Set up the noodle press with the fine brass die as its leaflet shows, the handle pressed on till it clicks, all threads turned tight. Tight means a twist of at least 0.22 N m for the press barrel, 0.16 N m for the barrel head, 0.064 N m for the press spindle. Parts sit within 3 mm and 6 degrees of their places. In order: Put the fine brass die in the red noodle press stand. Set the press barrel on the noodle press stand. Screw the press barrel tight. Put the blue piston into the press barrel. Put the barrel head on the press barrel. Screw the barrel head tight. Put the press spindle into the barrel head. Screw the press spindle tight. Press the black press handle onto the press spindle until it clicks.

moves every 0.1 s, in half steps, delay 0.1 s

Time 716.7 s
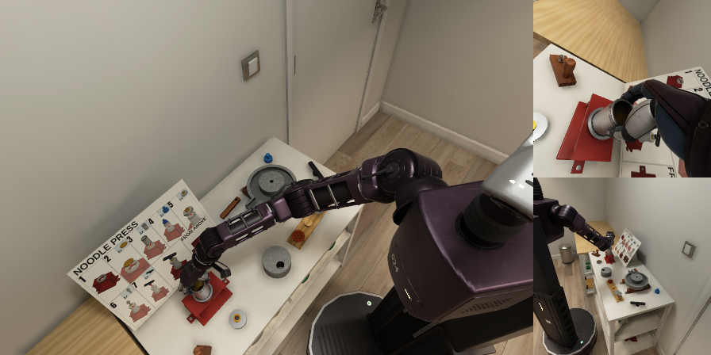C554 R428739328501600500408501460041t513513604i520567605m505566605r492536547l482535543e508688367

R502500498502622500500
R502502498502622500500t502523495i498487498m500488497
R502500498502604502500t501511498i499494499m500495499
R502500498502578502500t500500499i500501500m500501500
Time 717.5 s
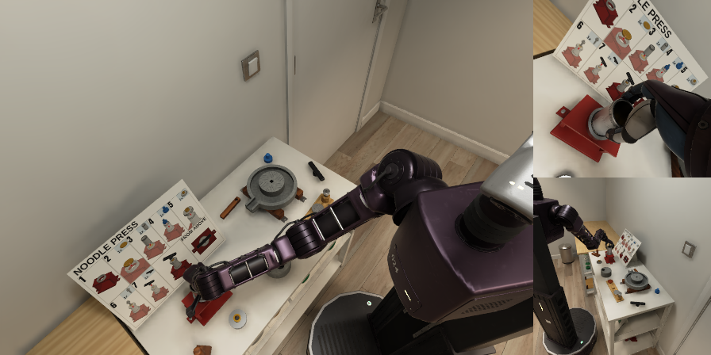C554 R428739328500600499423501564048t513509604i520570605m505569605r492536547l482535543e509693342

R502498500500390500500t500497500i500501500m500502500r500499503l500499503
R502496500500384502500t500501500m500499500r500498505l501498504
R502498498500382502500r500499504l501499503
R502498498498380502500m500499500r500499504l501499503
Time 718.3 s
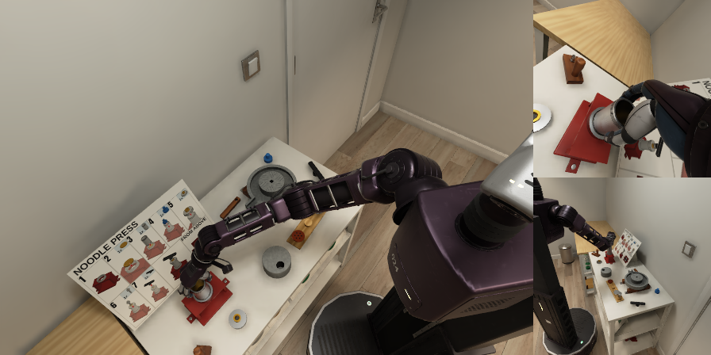C554 R428739328501600501426501432056t513505604i520573605m505573605r492534555l482533550e505686367

R500496496498414500500t500505500i500495500m500495500
R502496496498444502500t500505500i500495500m500495500
Ri501500500m500495500
Rt499505500i500499500m500499500
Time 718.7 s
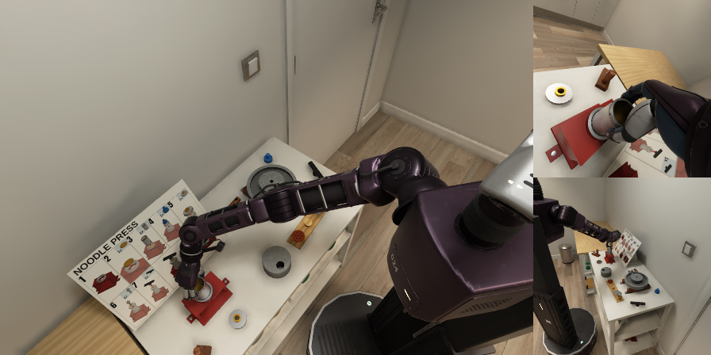C554 R428739328500600500474500404045t514510604i520568605m505568605r492534555l482533550e494675358

Rt500515498i499495499m500495498r500500498l500501499
Rt501523496i499489499m500490497l501500498
R502498498502516500500t501524495i499488499m500488497r500500497l501500498
R502498498502546500500t501525494i499487498m500487497l501500498
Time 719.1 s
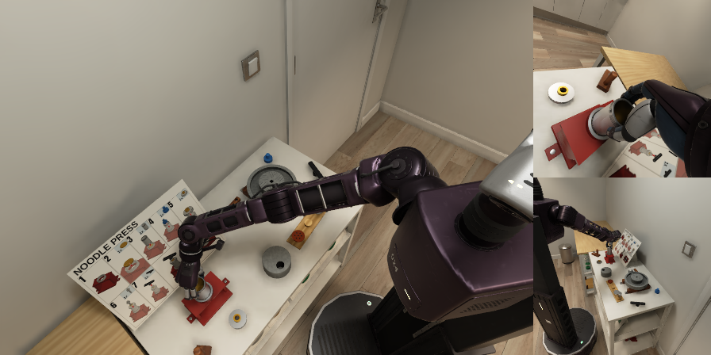C554 R428739328500600500476500403042t513513604i520568605m505567605r492534554l482533549e494675358

R502498500500574500500r500500498l500500498
R502498500498592500500r500500498l500500498
R502498498498602500500r500500498l500500498
R502498496500608500500
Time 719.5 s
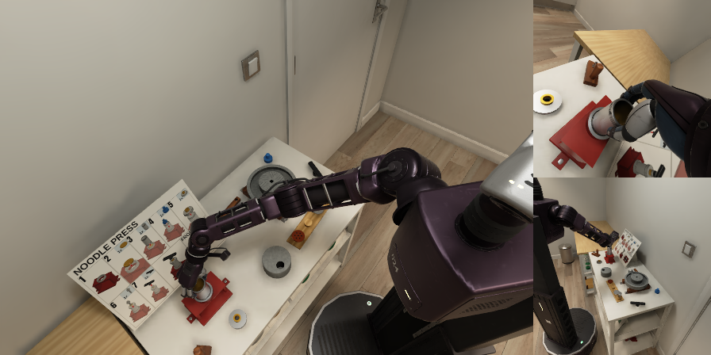C554 R428739328500600501439501421041t513513604i521567605m505567605r492534551l483533546e502683367

R502498496500614502500r500500498l500500498
R502498498500616502500
R500498498500618502500
R500498498500618500500
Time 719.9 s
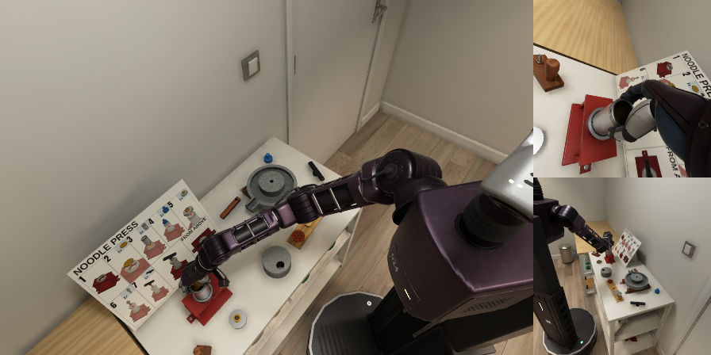C554 R428739328500600500402500482041t512513604i521567605m505567605r492533549l482533544e510691364

R500498498502616500500t502523495i498489499m500489497r500501499l500501500
R500498498502600498500t501511499i499495500m500495499
R500496500502578498500t501500500i500501500m500501500r500500501l500499500
R502498500502536500500t500498500i500503500m500503500r500499501l500499500
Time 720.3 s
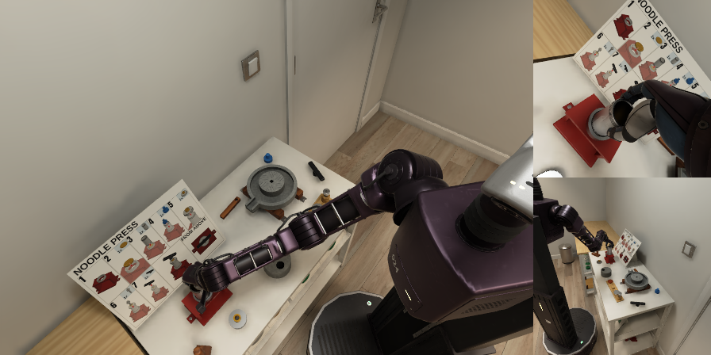C554 R428739328500600499419500558043t512511605i520566605m505566605r492534548l482534544e509693343

R502498498502494500500t501497500i500505500m500505500
R504500498500448498500t501493500i500507500m500507500r500500502l500500501
R502500500500412498500i500504500m500504500r500500502l500501503
R504500500500390500500t500497500r499501504l500500503
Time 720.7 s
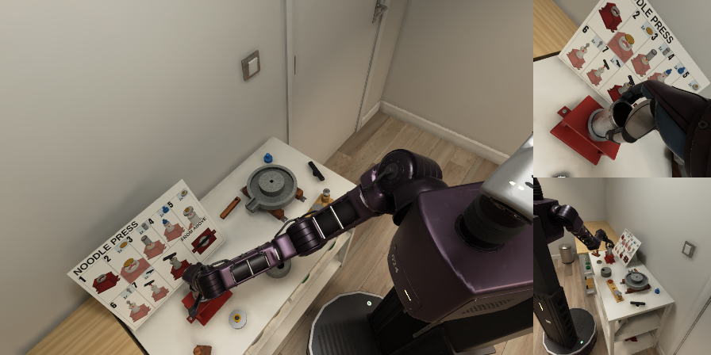C554 R428739328500600500417500556052t512507605i521572605m505571605r492533549l482533544e509693345

R504500498500382500500r500500503
R504500498500380500500t500502500r500500503l500500501
R502498498498382500500l500500501
R500498500498384500500i499500500r500500502
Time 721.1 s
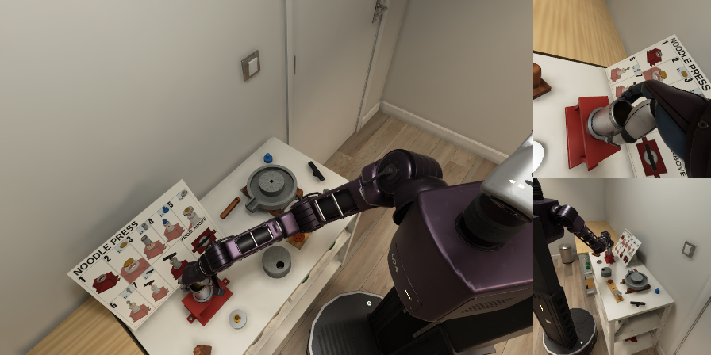C554 R428739328500600501401500485057t513504605i521573605m505573605r492533553l482533547e511692362

R500498500498386498500i499499500m500499500l501500503
R500498500498392500500t500504500i500495500m500495500
R500498500498404500500
R500496498498414500500t500504500i500495500m500495500
